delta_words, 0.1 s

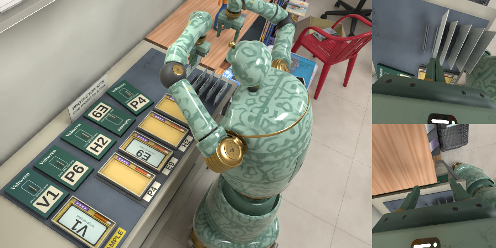R 293 925 1268, 0 100 0, 87 0 -49, 75. L 127 924 1069, -2 100 1, 87 3 -49, 0. Base. Camera 1898, 8 78 62, 99 -11 0

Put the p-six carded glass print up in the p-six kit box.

R right 0 L left 2 up 20 near 9 ccw 3 tipright 1 B500500500
